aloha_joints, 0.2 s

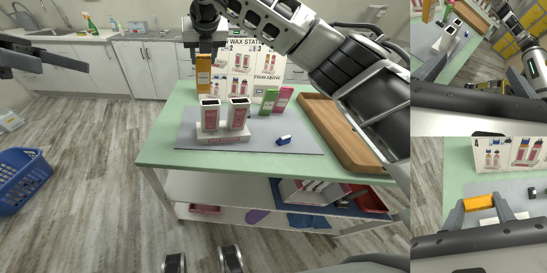R joints 95 15 -68 76 -123 95 55, 606 -62 262, 59 -2 -81, -3 -100 0, 51. L joints 52 54 -13 100 -48 90 -20, 397 204 323, -2 -94 -33, -93 -10 34, 110. Torso joints 381. Camera 120 -10 405, 69 -8 -72, -12 -99 0
[0.911, 0.948, -0.223, 1.743, -0.839, 1.565, -0.342, 1.00, 1.654, 0.263, -1.191, 1.328, -2.146, 1.650, 0.964, 0.47, 0.381]

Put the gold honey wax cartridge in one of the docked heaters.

[0.913, 0.948, -0.223, 1.744, -0.839, 1.566, -0.340, 1.00, 1.691, 0.322, -1.159, 1.503, -2.086, 1.764, 1.053, 0.37, 0.380]
